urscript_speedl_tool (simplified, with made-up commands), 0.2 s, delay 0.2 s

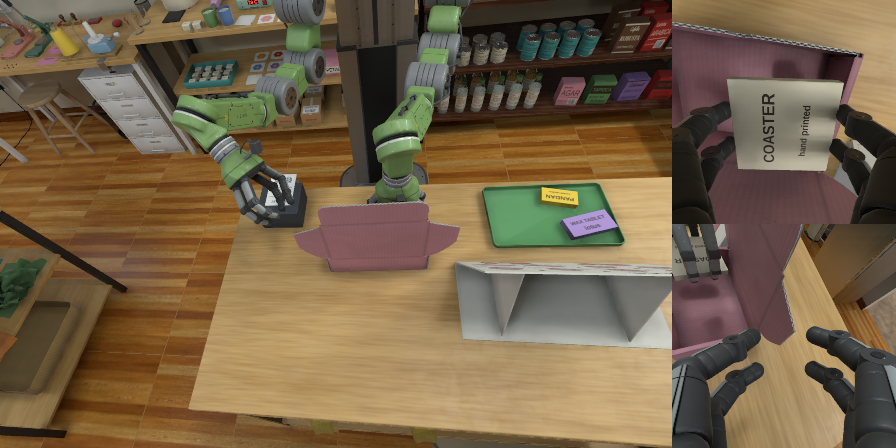R -213 594 444, 56 64 -53, -39 -36 -85, 40, tips 18 -28 146, 18 28 146, -18 28 147, -18 -28 146. L 49 712 477, 1 100 1, 100 -1 8, 89, tips 18 53 147, 18 -53 147, -18 -53 147, -18 52 147. Base. Camera 829, -12 83 55, 99 14 0

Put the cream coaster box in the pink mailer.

right: speedl(in_tool([0.000, 0.000, 0.000, 0.00, 0.00, 0.00]), a=5)
right: rq_move(174)
right: set_thumb([0.000, 0.000, 0.000])
right: set_index([0.000, 0.000, 0.000])
right: set_middle([0.000, 0.000, 0.000])
right: set_ring([0.000, 0.000, 0.000])
left: speedl(in_tool([0.004, -0.145, 0.110, 0.03, 0.03, 0.09]), a=5)
left: rq_move(104)
left: set_thumb([0.000, 0.000, 0.000])
left: set_index([0.000, 0.000, 0.000])
left: set_middle([0.000, 0.000, 0.000])
left: set_ring([0.000, 0.000, 0.000])
set_base([0.000, 0.000, 0.00])
